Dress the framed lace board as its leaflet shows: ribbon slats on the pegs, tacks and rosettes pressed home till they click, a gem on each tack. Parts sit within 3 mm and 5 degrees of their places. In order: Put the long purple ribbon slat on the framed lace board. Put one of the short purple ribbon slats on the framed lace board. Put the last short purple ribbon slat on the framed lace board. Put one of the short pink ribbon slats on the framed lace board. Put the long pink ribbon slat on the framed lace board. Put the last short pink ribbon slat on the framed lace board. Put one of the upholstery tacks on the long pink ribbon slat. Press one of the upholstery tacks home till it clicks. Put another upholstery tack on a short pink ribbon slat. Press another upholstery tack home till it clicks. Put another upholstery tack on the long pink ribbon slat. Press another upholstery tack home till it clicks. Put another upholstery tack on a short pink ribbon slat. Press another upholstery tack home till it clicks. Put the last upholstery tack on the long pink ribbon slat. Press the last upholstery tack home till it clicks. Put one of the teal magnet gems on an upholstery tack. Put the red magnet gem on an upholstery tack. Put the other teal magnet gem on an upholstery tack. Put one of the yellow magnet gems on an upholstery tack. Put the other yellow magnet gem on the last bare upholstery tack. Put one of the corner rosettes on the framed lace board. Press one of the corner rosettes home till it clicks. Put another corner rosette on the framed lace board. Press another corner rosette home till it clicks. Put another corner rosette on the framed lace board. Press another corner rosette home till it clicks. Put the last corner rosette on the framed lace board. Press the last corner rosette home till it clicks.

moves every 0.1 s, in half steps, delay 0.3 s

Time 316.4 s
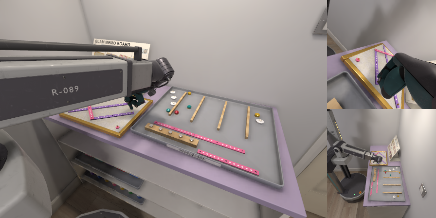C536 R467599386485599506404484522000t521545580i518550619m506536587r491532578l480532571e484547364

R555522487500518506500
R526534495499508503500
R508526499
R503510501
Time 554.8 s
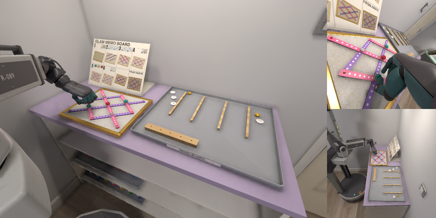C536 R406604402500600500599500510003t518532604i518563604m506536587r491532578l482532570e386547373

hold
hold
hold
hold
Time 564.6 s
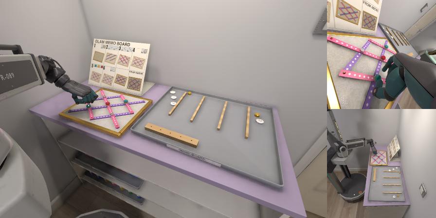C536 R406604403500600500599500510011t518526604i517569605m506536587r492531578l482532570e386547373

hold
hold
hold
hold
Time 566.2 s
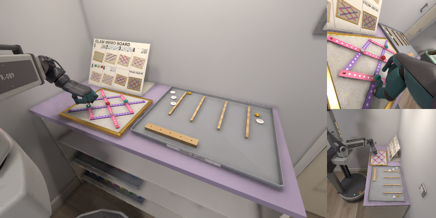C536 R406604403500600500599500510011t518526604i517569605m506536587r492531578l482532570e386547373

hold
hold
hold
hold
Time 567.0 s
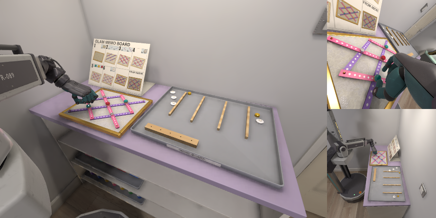C536 R406604403500600500599500510011t518526604i517569605m506536587r492531578l482532570e386547373

hold
hold
hold
hold
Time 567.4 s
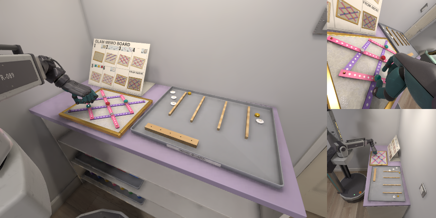C536 R406604403500600500599500510011t518526604i517569605m506536587r492531578l482532570e386547373

hold
hold
hold
hold
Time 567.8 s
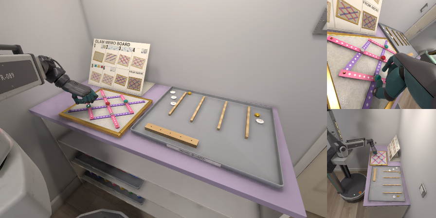C536 R406604403500600500599500510011t518526604i517569605m506536587r492531578l482532570e386547373

hold
hold
hold
hold
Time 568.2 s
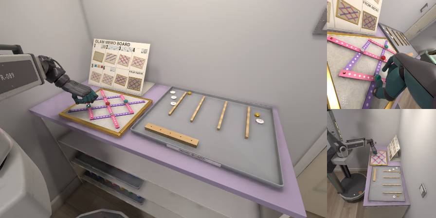C536 R406604403500600500599500510011t518526604i517569605m506536587r492531578l482532570e386547373

hold
hold
hold
hold
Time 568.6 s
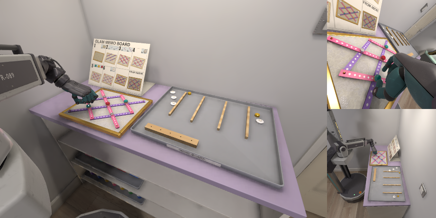C536 R406604403500600500599500510011t518526604i517569605m506536587r492531578l482532570e386547373

hold
hold
hold
hold
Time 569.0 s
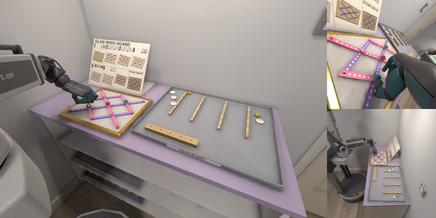C536 R406604403500600500599500510011t518526604i517569605m506536587r492531578l482532570e386547373

hold
hold
hold
hold
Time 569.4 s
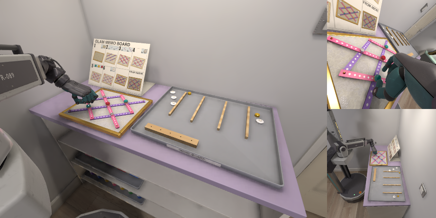C536 R406604403500600500599500510011t518526604i517569605m506536587r492531578l482532570e386547373

hold
hold
hold
hold
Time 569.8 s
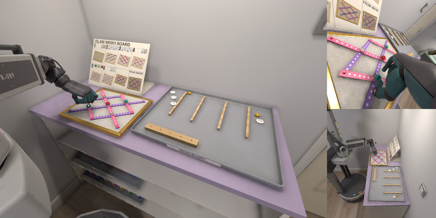C536 R406604403500600500599500510011t518526604i517569605m506536587r492531578l482532570e386547373

hold
hold
hold
hold
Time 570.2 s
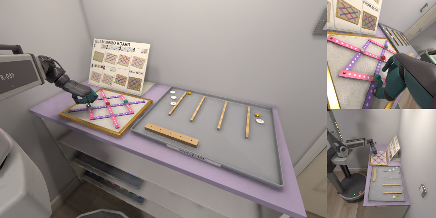C536 R406604403500600500599500510011t518526604i517569605m506536587r492531578l482532570e386547373

hold
hold
hold
hold
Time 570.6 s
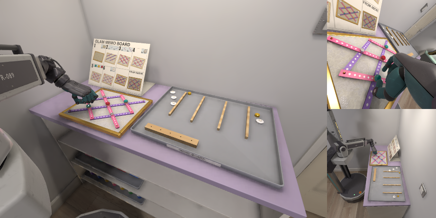C536 R406604403500600500599500510011t518526604i517569605m506536587r492531578l482532570e386547373

hold
Rt500502500i500498500
R504502501t500505500i501495499
hold
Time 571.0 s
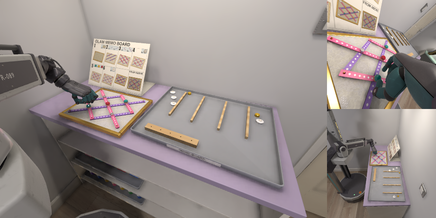C536 R406604403500600500599500510011t518526604i517569605m506536587r492531578l482532570e386547373

R503502501i501495499
R502502499t500502500i500495500
R502504499i500496500
R503504501t500502500i500497500
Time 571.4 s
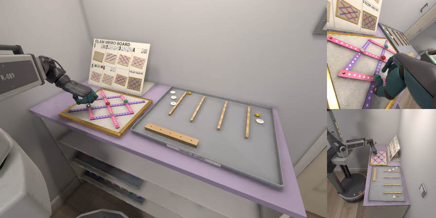C536 R406604403500600500599500510005t518530604i518565605m506536587r492531578l482532570e386547373

R503504501t500503500
R503506501t500504500
R502506499t500503498i501496497m500500499l501500500
R503506501t500500499i500500499m500500499
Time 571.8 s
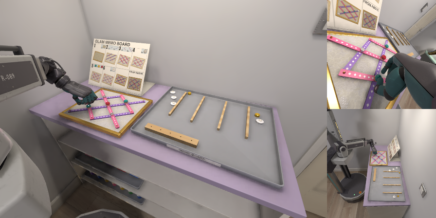C536 R406605403500600500599500510001t518533604i519560605m506536587r492531578l482532570e386548373

R503504501t500500499i500499499
R503504501t500500501i500502501m500500501
Ri500501501m500500501
R503502501
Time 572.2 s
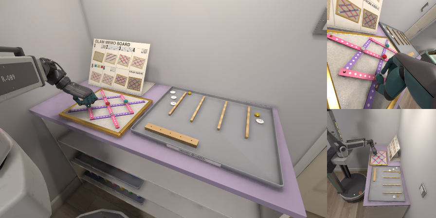C536 R406606403500600500599500510000t517535603i519559603m506536586r492531578l482532570e386549373

hold
hold
hold
hold
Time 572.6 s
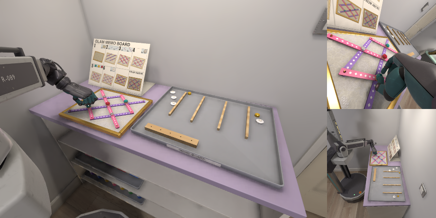C536 R406606403500600500599500510000t517536603i519560604m506536587r492531578l482532570e386549373

hold
hold
hold
hold
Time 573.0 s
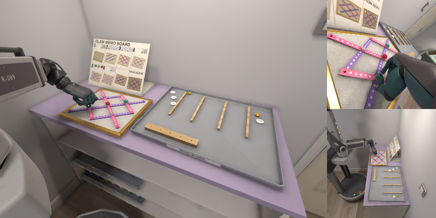C536 R406606403500600500599500510000t517536603i519560604m506536587r492531578l482532570e386549373

hold
R502502499
hold
Rt500499502
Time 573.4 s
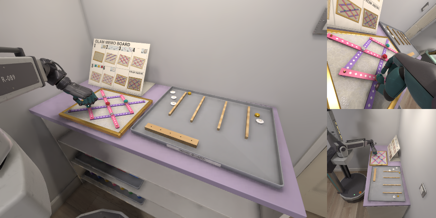C536 R406606403500600500599500510000t517537603i519560604m506536587r492531578l482532570e386549373

hold
R503500501t500498503
hold
R503500501
hold
R502498499t500497502
R502496499
R500494500t500498502
R501492502t500498500i499502500
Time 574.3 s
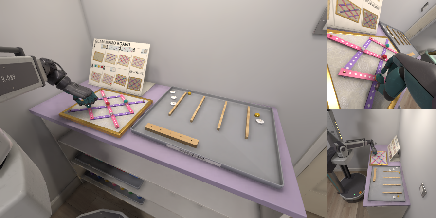C536 R406606403500600500599500510000t517537604i519560604m506536587r492531578l482532570e386549373

R503488501t500496500i499505501
R504488501t500492498i499509501
Rt500493499i499508501
hold
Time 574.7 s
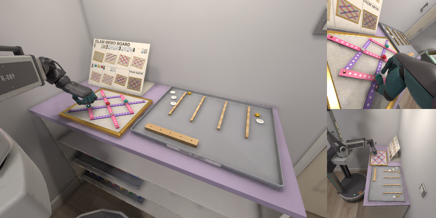C536 R406605403500600500599500510000t517534605i519561604m506536587r492531578l482532570e386548373

hold
hold
hold
hold
hold
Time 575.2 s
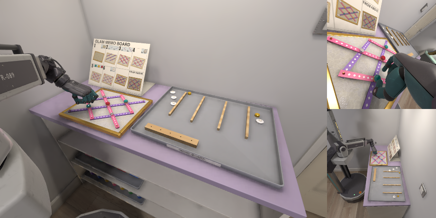C536 R406603403500600500599500510011t518526604i518569605m506536587r492531578l482532570e387547373

hold
hold
R502494499
R502486499t500499500i500501500
R503478501
R503476501
R503484501
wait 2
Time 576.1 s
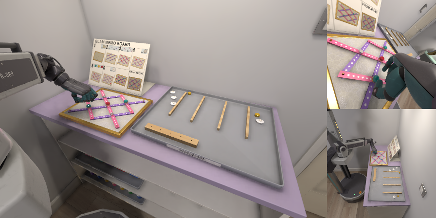C536 R406601402500600500599500510012t518526604i518570605m506536587r492531578l482532570e387545373

hold
B499496500
B496486500
B492472500
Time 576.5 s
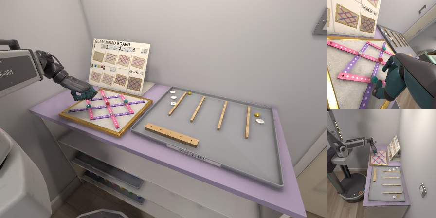C536 R406599403500600500599500510013t518526604i518570605m506536587r492531578l482532570e387543373

B489459500
B487450500
B486446500
B486448501
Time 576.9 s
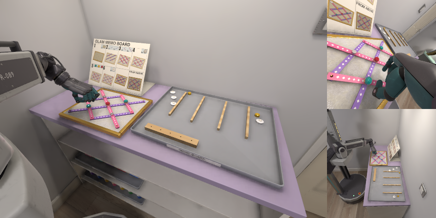C536 R412599397500600500599500510013t518526604i518570605m506536587r492531578l482532570e391543368

B488455501
B491466500
B495480500
hold
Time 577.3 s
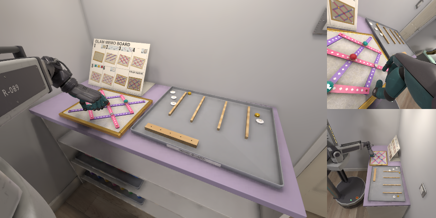C536 R427599380500600500599500510013t518526604i518570605m506536587r492531578l482532570e406543353

hold
hold
hold
hold
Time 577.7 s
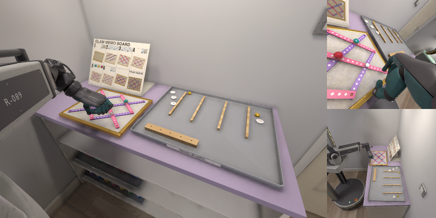C536 R432599375500600500599500510013t518526604i518570605m506536587r492531578l482532570e413543346

R534500505500496500500
R564502511500494500500
R592502514500492500500
R603500516500490500500
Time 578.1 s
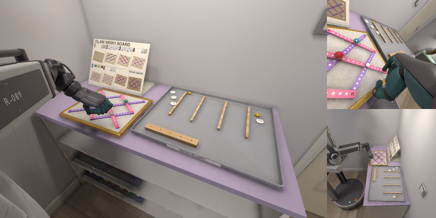C536 R432599376500600500599500511013t518526604i518570605m506536587r492531578l482532570e413543346

R612500517500488500500
R614502516502488499500
R614502516502488499500
R614502516501488497500
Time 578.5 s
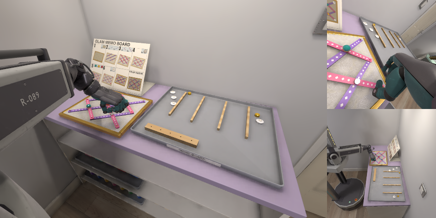C536 R451599379500600500599500517013t518526604i518570605m506536587r492531578l482532570e426543346

R615500514501490497500
R615502514501490497500
R615502512502490499500
R617502511502488499500
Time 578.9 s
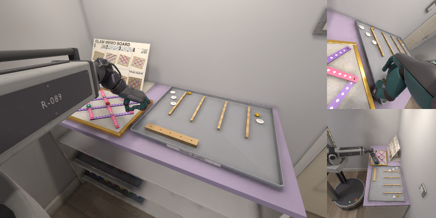C536 R474600382500600500597500526013t518526604i518570605m506536587r492531578l482532570e445543347

R616500509501488497500
R616500509501490497500
R616502509501490497500
R615502508501488497500
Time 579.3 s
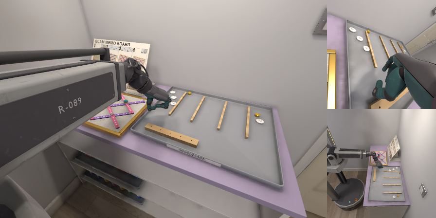C536 R497600385499600500594501533013t518526604i518570605m506536587r492531578l482532570e465544349

R615502508501488497500
R615500506502490499500
R617500505500490500500
R616502503499488498500
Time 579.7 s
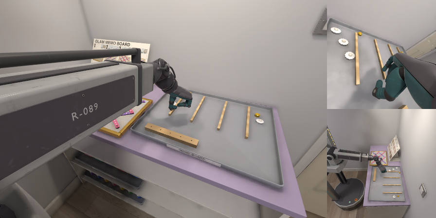C536 R521600387500600500591500541013t518526604i518570605m506536587r492531578l482532570e485544350

R616502503501488497500
R614502504502488499500
R614502504502488499500
R615502501501490497500
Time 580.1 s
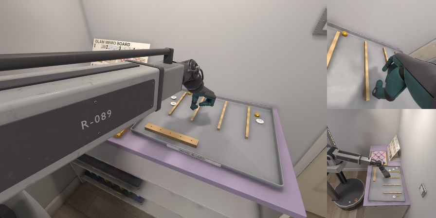C536 R544601388500600499588501548013t518526604i518570605m506536587r492531578l482532570e506545351

R615500501499490498500
R615500501500488500500
R613502502502488499500
R613502500502488499500
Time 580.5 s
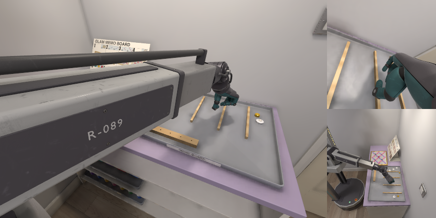C536 R567601388500600500584500555013t518526604i518570605m506536587r492531578l482532570e528546351

R611502501499488498500
R611502501499488498500
R603504502502490499500
R589510500502490499500
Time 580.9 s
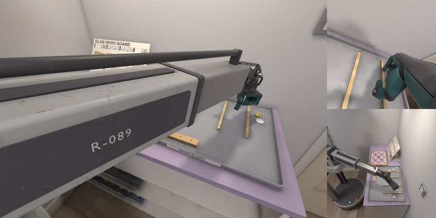C536 R591601389499600500578501562013t518526604i518570605m506536587r492531578l482532570e551546352

R556526501
R523538500
R503528501
R500510500
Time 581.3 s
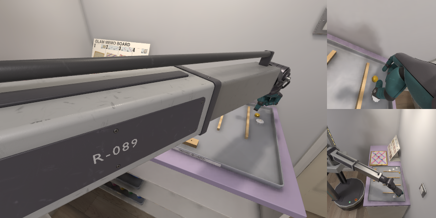C536 R611603389499600500573501568013t518526604i518570605m506536587r492531578l482532570e573548352

hold
hold
hold
hold
hold
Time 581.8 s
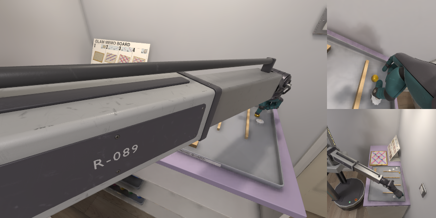C536 R612608389500600500573500568013t518526604i518570605m506536587r492531578l482532570e576552352

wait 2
R499512503500504500500
R499524503500510500500
R499530503500512500500
R499530503500512500500
R499524503
R500516500
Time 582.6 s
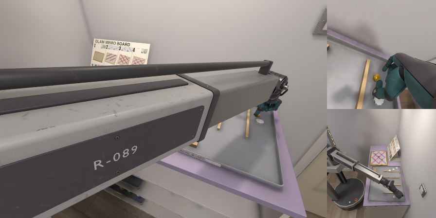C536 R612611390500600500576500565013t518526604i518570605m506536587r492531578l482532570e575554353

R500512500
R500508500
R500504500
hold
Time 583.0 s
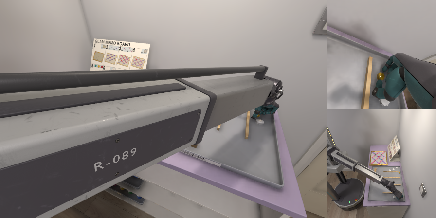C536 R612615390500600500579500562013t518526604i518570605m506536587r492531578l482532570e574559354

hold
Rt500504500i500497500
Rt500505500i500495500
hold
R500502500i501495500
Ri501495500
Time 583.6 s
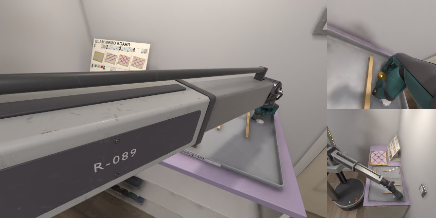C536 R612616390500600500579500562011t518527604i518570605m506536587r492531578l482532570e574560354

Rt500501500i501495499
Rt500498499i500499499
Rt500501498i500497498m500499497r500499497l501500498
Rt500502498m500498496r500499496l501499496
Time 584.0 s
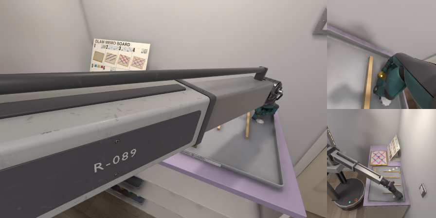C536 R612616390500600500579500562005t518530604i518565605m506536587r492531578l482532570e574560354

Rt500504499i500496499m500498496r500499496
Rm500498496r500499496l502499496
Rm500498496r500499496l502500496
Rt501504499i501496499m500498496r500499496l501500496
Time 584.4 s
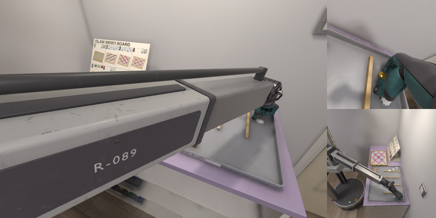C536 R612616390500600500579500562004t518530603i518564604m506535584r492531575l482532567e574560354

R500498500m500499496r500499496l501500497
R500494500m500499496r500499496l500500497
R501488502m500499496r500499496
R501484502
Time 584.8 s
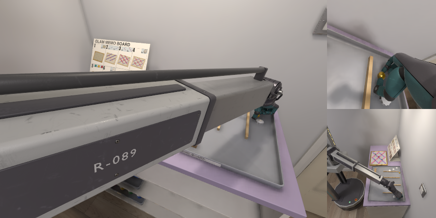C536 R612616390500600500579500562002t518531604i518564605m507533580r492529571l483531562e574560354

R500480500t500503498m500500497r500500497
R500476500
R500462500
R496442501
